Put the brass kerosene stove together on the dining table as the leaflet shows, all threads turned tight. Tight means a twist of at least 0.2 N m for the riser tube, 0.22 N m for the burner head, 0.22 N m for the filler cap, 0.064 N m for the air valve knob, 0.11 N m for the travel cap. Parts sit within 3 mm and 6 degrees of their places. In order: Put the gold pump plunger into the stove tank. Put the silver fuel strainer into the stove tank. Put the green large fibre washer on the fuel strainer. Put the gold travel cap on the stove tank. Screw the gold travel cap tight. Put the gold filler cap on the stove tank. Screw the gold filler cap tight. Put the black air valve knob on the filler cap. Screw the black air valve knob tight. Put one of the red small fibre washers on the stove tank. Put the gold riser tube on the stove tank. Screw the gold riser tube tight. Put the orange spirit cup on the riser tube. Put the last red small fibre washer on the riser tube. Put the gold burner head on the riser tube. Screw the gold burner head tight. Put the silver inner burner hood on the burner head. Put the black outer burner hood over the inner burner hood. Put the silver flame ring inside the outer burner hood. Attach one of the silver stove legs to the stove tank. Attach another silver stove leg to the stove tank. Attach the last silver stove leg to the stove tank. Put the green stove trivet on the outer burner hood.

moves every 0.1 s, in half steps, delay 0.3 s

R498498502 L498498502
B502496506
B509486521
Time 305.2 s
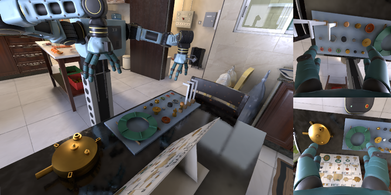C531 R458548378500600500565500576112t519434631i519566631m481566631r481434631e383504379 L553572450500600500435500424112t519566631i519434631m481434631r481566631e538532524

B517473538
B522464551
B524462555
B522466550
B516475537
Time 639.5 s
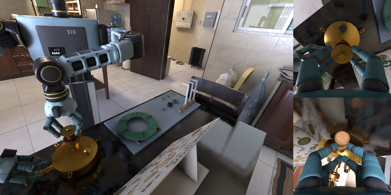C531 R411620322569563536434534567014t519484630i519515630m481505630r481495630e324558355 L433588340500600500596500527043t518529631i519470631m481471631r481529631e486523395

Lt500491497i500515497m500513497r500488497
Lm500513497r500487497
Lt500492498m500513497
L502500502500512500500
L502500502500536500500
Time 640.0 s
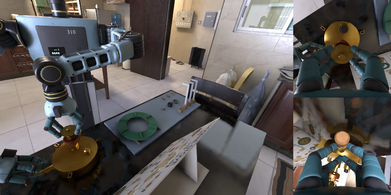C531 R411620322569563536434534567014t519484630i519515630m481505630r481495630e324558355 L433588340500600500595500531039t519527631i519472631m481472631r481527631e486523395

L500498502500570500500
L500498502500604500500
L500500502500630500500
L503500504500642500500
L503500504500646500500
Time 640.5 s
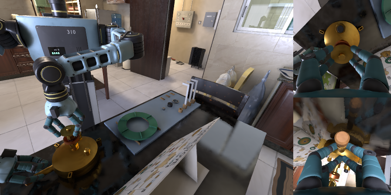C531 R411620322569563536434534567015t519484630i519515630m481505630r481495630e324558355 L433589340500600500600500506039t519527630i519472631m481472631r481527631e486523395

L503500504500648500500
L502498502500648500500
L502498502500650500500
L503500504500650500500
L503500504500648500500
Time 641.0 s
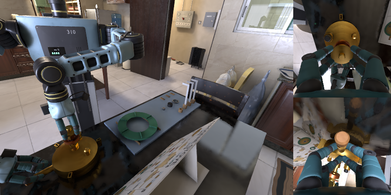C531 R411620322569563536434534567015t519484630i519515630m481505630r481495630e324558355 L433589340500600500556500417039t519527630i519472631m481472631r481527631e486524396

L503500504500648500500
L502498502500648500500
L502498502498648500500
L502500502498648500500
L502500502498648500500
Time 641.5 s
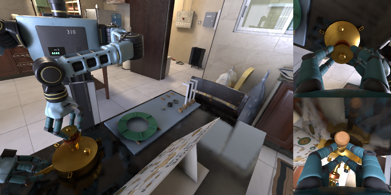C531 R411620322569563536434534567015t519484630i519515630m481505630r481495630e324558355 L433589340500600501453501412039t519527630i519472631m481472631r481527631e486524395

L502500502500650500500
L502498502500650500500
L502498502500648500500
L502500502500648500500
L502500502500648500500
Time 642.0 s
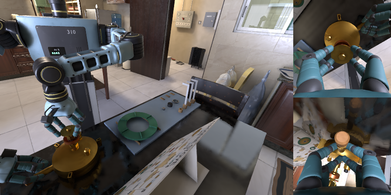C531 R411620322569563536434534567015t519484630i519515630m481505630r481495630e324558355 L433589340500600500400500501039t519527630i519472631m481473631r481527631e486524395

L502500502500648500500
L502498502500648502500
L502498502500650502500
L502500502500650500500
L500500502500636500500
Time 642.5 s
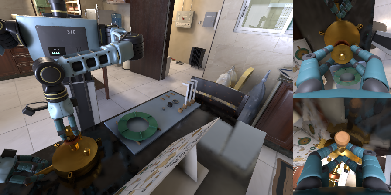C531 R411620322569563536434534567015t519484630i519515630m481505630r481495630e324558355 L433589340501600500454500589039t519527630i519472631m481473631r481527631e486524395

L500500502500612500500
L500498502500580500500t500496500i500506499m500506499r500494499
L502498502500550500500t500501500i500499500m500501500r500501500
L502498502500522500500t500502500i500498500m500498500r500502500
L500500502500502500500t500504500i500496500m500496500r500504500
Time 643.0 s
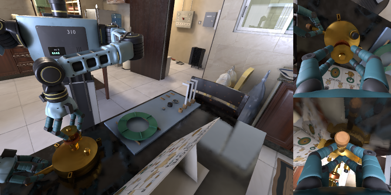C531 R411620322569563536434534567015t519484630i519515630m481505630r481495630e324558355 L433589340500600500548500588039t519527630i519472631m481473631r481527631e486524395

L501500504500480500500
L501500504500456500500
L501498504500426500500m500498500r500502500
L500498502498394500500m500498500e500494500
L500498502498372500500t499501500
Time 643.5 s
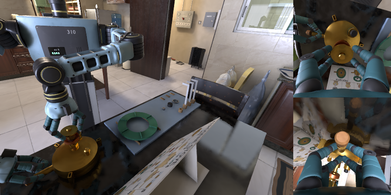C531 R411620322569563536434534567015t519484630i519515630m481505630r481495630e324558355 L433589340501600500555500583047t519532631i519468631m481469631r481531631e486524395

L500498502500360500500r500501500
L500500502500356500500
L500500502500354500500
L501500504500352500500
L501498504500352500500
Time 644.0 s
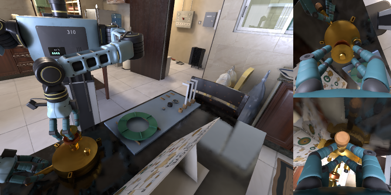C531 R411620322569563536434534567015t519484630i519515630m481505630r481495630e324558355 L433589340500600500476500597049t518533631i519468631m481467631r481532631e486523395

L501498504500352500500
L501498504498354500500
L500500502498354500500
L500500502500354500500
L500498502500354500500
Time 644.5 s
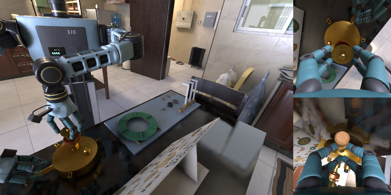C531 R411620322569563536434534567015t519484630i519515630m481505630r481495630e324558355 L433589340500600501403500525049t518533631i519468631m481467631r481533631e486524395

L500498502500352500500
L501498504500352498500
L501500504500352500500e500494500
L500500502500354500500
L500498502500354500500
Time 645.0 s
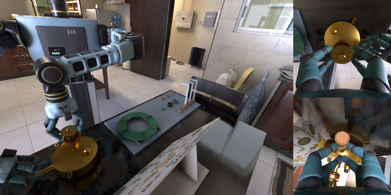C531 R411620322569563536434534567015t519484630i519515630m481505630r481495630e324558355 L433589340500600500432500426049t518533631i519468631m481467631r481533631e486524396

L500498502500354500500
L500498502500354500500
L500498502500352500500
L500500502500352500500
L501500504500352500500
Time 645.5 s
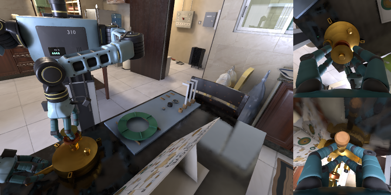C531 R411620322569563536434534567015t519484630i519515630m481505630r481495630e324558355 L433589340500600500532500405049t518533631i519468631m481467631r481533631e486523396

L501500504500354500500
L501498504500366500500
L500498502500390502500
L500498502500420502500t500495500i500505500m500505500r500495500
L502500502500452500500
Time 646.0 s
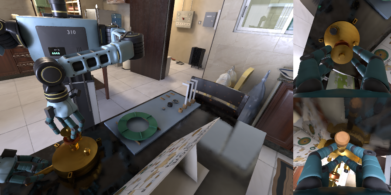C531 R411620322569563536434534567015t519484630i519515630m481505630r481495630e324558355 L433589340500600500599500484049t518533631i519468631m481467631r481533631e486523396

L500500502500474500500t500495500i500505500m500505500r500495500
Lt501500500i500499500m500500501r500495500
Lt500499500i500502500m500502500r500498500
Lt500495499i500508498m500507498r500493498
L501498504t500492498i500514497m500513497r500489497
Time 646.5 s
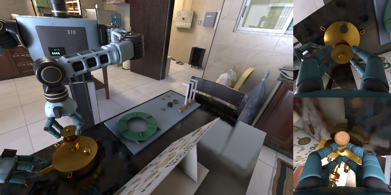C531 R411620322569563536434534567015t519484630i519515630m481505630r481495630e324558355 L433589340500600500595500530043t518529631i519470631m481470631r481529631e486524395

Ri501479490 Lt500491498i500515497m500514497r500487497
Ri501479490
Ri501479490 L501498504500504500500m500512497
Ri501479490 L501498504500524500500
Ri501479490 L501498504500552500500
Ri501479490 L501498504500588500500
Ri501479490 L501498504500620500500
Ri501478490 L501498504500638500500
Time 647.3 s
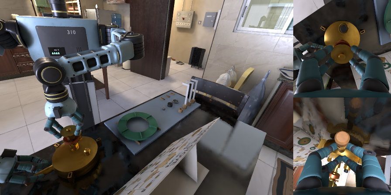C531 R411620322569563536434534567015t519484630i519515630m481505630r481495630e324558355 L433589340500600500596500527041t519528631i519471631m481472631r481527631e486524396

Ri501479490 L503498504500646500500
Ri501479490 L503498504498648500500
Ri502479490 L503498504498650500500
Ri502479490 L503498504500650500500
Ri502479490 L503498504500650500500
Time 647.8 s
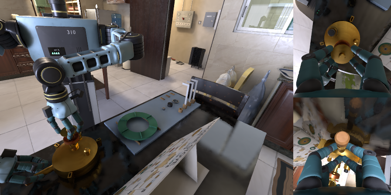C531 R411620322569563536434534567015t519484630i519515630m481505630r481495630e324558355 L433589340500600500586500449041t519528631i519471631m481472631r481527631e486524395

Ri502479490 L503498504500650500500
Ri502479490 L505498503498650500500
Ri502479490 L504498501498650500500
Ri502479490 L504498501500648500500
Ri502479490 L502498502500648500500
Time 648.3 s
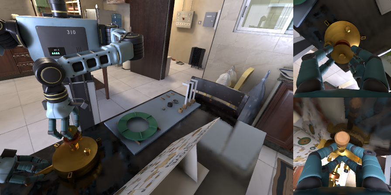C531 R411620322569563536434534567015t519484630i519515630m481505630r481495630e324558355 L433589340500600501494501400040t519528631i519471631m481472631r481527631e486524395

Ri502479490 L502500502500648500500
Ri502479490 L502498502498650500500
Ri502478490 L502498502498650500500
Ri502478490 L502498500500650500500
Ri502478489 L502498500500650500500
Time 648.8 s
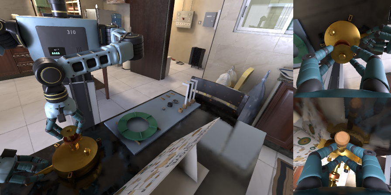C531 R411620322569563536434534567015t519484630i519515630m481505630r481495630e324558355 L433589341500600501409500458040t519528631i519471631m481473631r481527631e486524395

Ri502478489 L502498500500650500500
Ri502479489 L502498500500650502500
Ri502478489 L502498500500648502500
Ri502479490 L500498502500648500500
Ri502479490 L500498502498648500500
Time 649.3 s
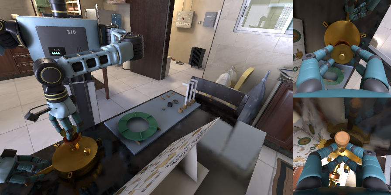C531 R411620322569563536434534567014t519484630i519515630m481505630r481495630e324558355 L433589341501600500421500562040t519528631i519471631m481473631r481527631e486524395

Ri502479490 L500498502500646500500
Ri502478489 L500498502500624500500
Ri502478489 L500498502500598500500t500494499i501510498m501508498r501491498
Ri502478489 L500498502500564500500t500498500i500504500m500503500r500497500
Ri502479490 L500498502500536500500t500501500i500499500m500499500r500501500
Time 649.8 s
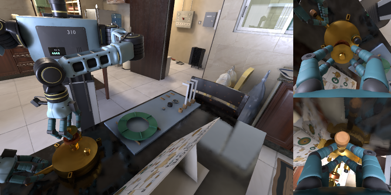C531 R411620322569563536434534567014t519484630i519515630m481505630r481495630e324558355 L434589340500600500517500598041t519528631i519471631m481473631r481527631e486524396

Ri502479490 L500498502500512500500t500503500i500497500m500497500r500503500
Ri502479489 L501500504500492500500t500504500i500497500m500497500r500503500e498494498
Ri502478489 L501500504500470500500
Ri502478489 L501500504500448500500t500501500m500498500r500503500
Ri502479490 L500498502500416500500m500498500
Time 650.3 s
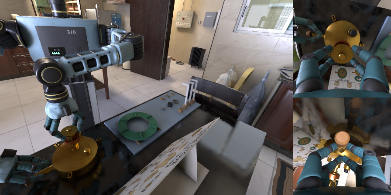C531 R411620322569563536434534567014t519484630i519515630m481505630r481495630e324558355 L433589340500600500560500580044t519530631i519469631m481471631r481529631e486524396

Ri502479489 L500498502500390500500
Ri502478489 L500498502500372500500
Ri502478489 L500500502500366500500t499501500m500499500
Ri502478489 L500500502500364500500
Ri503479489 L501498504500364500500
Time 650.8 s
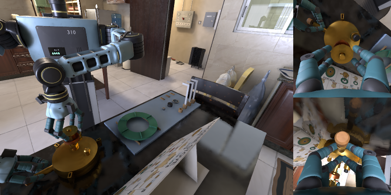C531 R411620322569563536434534567014t519484630i519515630m481505630r481495630e324558355 L433589340500600500520500598049t519532631i519468631m481468631r481532631e486523395

Ri503478489 L501498504498364500500
Ri503478489 L503498504500364500500
Ri503478489 L500500502500364500500
Ri503478489 L500500502500364500500
Ri503478489 L500500502500364498500
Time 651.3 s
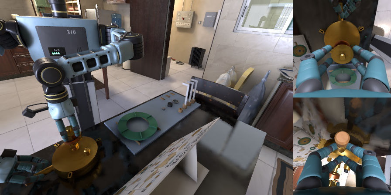C531 R411620322569563536434534567014t519484630i519514630m481505630r481495630e324558355 L433589340500600500429500571049t518533631i519468631m481467631r481533631e486524395

Ri503478489 L501498504500364498500
Ri503478489 L501498504500364500500
Ri503478489 L501498504500364500500
Ri503478489 L500500502500364500500
Ri503478489 L500500502500364500500
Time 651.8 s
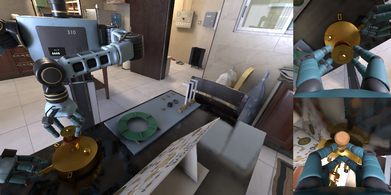C531 R411620322569563536434534567014t519484630i519514630m481505630r481495630e324558355 L433589340500600501402500479049t518533631i519468631m481467631r481533631e486524395

Ri503478489 L500498502500362500500e498494498
Ri503478489 L500498502500362500500
Ri503478489 L500498502500364500500
Ri503478489 L501500504500364500500
Ri503478489 L501500504500364500500
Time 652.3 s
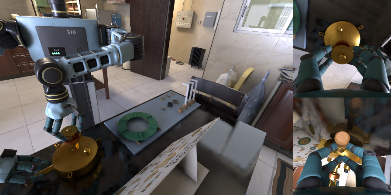C531 R411620322569563536434534567014t519484630i519514630m481505630r481495630e324558355 L433589340499600500465500406049t518533631i519468631m481467631r481533631e486524396

Ri503478489 L500498502500368500500
Ri503478489 L500498502500386500500
Ri503478489 L500498502500410500500t500495500i500505500m500505500r500495500
Rt499513495i503478489 L500500502500440500500
Ri503478489 L500500502500466500500i500505500r500495500
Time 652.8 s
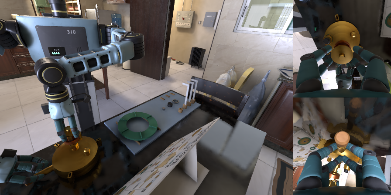C531 R411620322569563536434534567014t519484630i519514630m481505630r481495630e324558355 L433589340500600500560500420049t518533631i519468631m481467631r481533631e486524396

Ri503478489 L502500502500484500500t500495500i500501500m500499500r500495500
Rt500513495i503478489 Lt501500500i500502499m500501500r500499499
Ri503478489 Lt500497499i500508498m500507499r500494498
Ri503478489 Lt500494499i500514497m500514498r500490498
Ri503478489 Lt500492498i500516496m500515497r500486497
